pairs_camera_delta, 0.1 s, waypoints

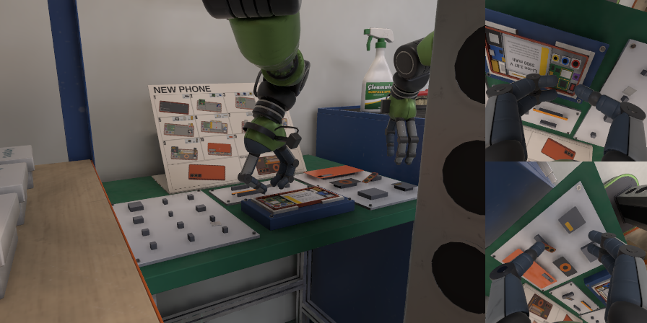R 378 -18 862, 1 97 23, -5 23 -97, 66, tips 0 -42 145, 12 41 147, -12 41 147. L 58 59 719, 13 94 31, -80 28 -54, 22, tips 0 20 129, 12 -19 130, -12 -19 131. Base. Camera 271, -2 -97 -23

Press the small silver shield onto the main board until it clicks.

R: position x=+0 y=+0 z=+0 thumb thumb_x=+0 thumb_y=+0 thumb_z=+0 index index_x=+0 index_y=+0 index_z=+0 middle middle_x=+0 middle_y=+0 middle_z=+0 | L: position x=+1 y=+0 z=+0 rotation rx=-0.1 ry=-0.1 rz=+0.0 grip=+1 thumb thumb_x=+0 thumb_y=+0 thumb_z=+0 index index_x=+0 index_y=+0 index_z=+0 middle middle_x=+0 middle_y=+0 middle_z=+0 | base forward=+1 left=+0 turn_left=+0.0
